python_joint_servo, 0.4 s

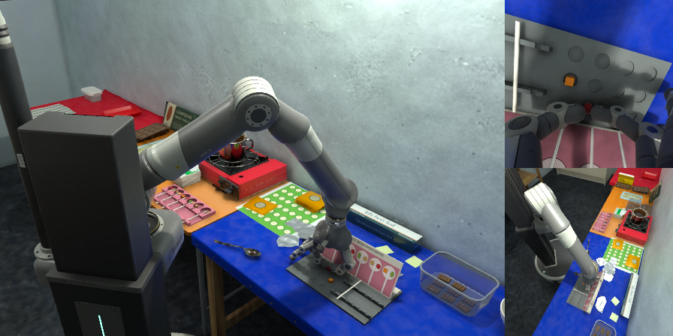R joints 79 49 15 99 -27 42 -130, 276 -514 18, 2 3 -100, 44 90 3, 6, tips 0 -17 158, 30 114 165, 0 13 160, -30 115 165. Torso joints 630. Base. Camera -798 -481 917, 87 17 -46, 19 -98 -1
arm.servo_j([1.387, 0.848, 0.262, 1.722, -0.480, 0.735, -2.273])
arm.gripper.move(0.006)
arm.move_thumb(0.000, -0.017, 0.158)
arm.move_index(0.030, 0.114, 0.165)
arm.move_middle(0.000, 0.013, 0.160)
arm.move_ring(-0.030, 0.115, 0.165)
torso.move(0.630)
base.move(0.000, 0.000, 0.000)

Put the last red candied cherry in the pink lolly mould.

arm.servo_j([1.397, 0.800, 0.275, 1.734, -0.478, 0.776, -2.294])
arm.gripper.move(0.002)
arm.move_thumb(0.000, -0.015, 0.157)
arm.move_index(0.030, 0.113, 0.166)
arm.move_middle(0.000, 0.010, 0.159)
arm.move_ring(-0.030, 0.114, 0.165)
